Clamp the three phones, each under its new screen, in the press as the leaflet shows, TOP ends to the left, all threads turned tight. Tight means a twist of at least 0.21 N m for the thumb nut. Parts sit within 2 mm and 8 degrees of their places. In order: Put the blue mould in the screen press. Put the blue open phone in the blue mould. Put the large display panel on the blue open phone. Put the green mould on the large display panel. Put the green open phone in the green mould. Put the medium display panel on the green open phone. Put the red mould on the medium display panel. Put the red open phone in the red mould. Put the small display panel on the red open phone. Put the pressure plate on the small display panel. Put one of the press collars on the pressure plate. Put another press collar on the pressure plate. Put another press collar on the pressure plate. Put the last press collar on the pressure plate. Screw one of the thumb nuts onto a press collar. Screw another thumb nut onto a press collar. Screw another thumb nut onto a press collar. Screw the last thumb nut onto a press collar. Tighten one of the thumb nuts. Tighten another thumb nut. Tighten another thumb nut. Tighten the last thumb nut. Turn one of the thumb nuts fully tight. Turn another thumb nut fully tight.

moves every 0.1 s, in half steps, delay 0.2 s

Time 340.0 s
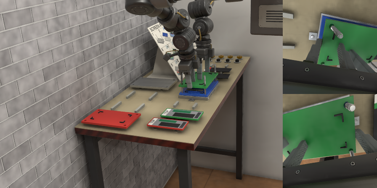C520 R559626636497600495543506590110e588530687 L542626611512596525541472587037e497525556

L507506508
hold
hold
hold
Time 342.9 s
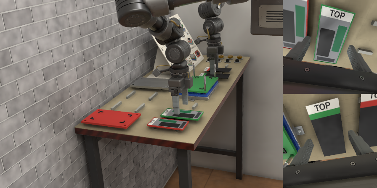C520 R577631669500600500537500593081e611529707 L525630560500600500543500590085e490528521

R509530496 L503530499
R504524497 L500524500
R500514500 L500514500
L500504500
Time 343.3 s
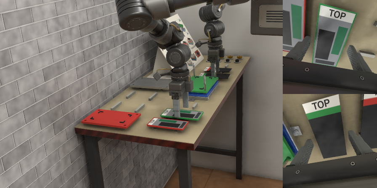C520 R578635668500600500537500593081e611532707 L526635560500600500543500590085e491532522

R500500500
R501500498500500500484 L501500498499500502483
L500500500
L502500501500500500500
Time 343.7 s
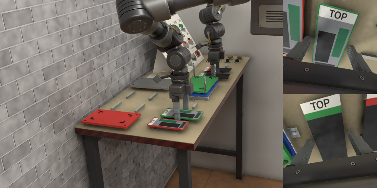C520 R578637668500600500537500593081e611534706 L526636560500600500543500590085e491533522

hold
hold
hold
R500486500 L500474500500498500496
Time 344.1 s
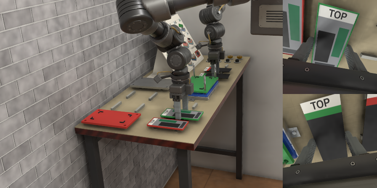C520 R578637668500600500537500593067e611534706 L526636560500600500543500590071e491533522

R500472500500498500500 L500448500500492500500
R499454502500492500500 L499418502500476500500
R502444501500484500500 L502402501500460500500e495418504
R502434501500476500500 L508396515500446500500
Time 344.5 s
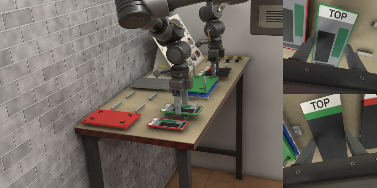C520 R578633668500600500536500593067e611532707 L526630560500600500539500592071e491530522

R502430501500470500500 L514406534498438499500
R500430504500464500500 L526436566498434499500
R499434506501458498500 L535466593500434500500
R498448508501452498500 L541490607500436500500
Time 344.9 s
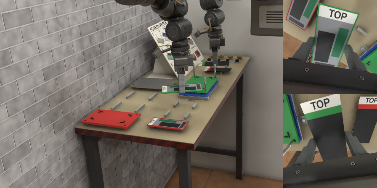C520 R578619668500600500518500598067e612522708 L528610565500600500501500600071e490513525

R498460508500446500500e503460499 L542498610500438500500e532494623
R496476507500444500500e504470500 L543504608500440500500e538502617
R495486509500444500500 L543504606500440500500e543508606
R494496511498444499500 L543504606500440500500e545512596
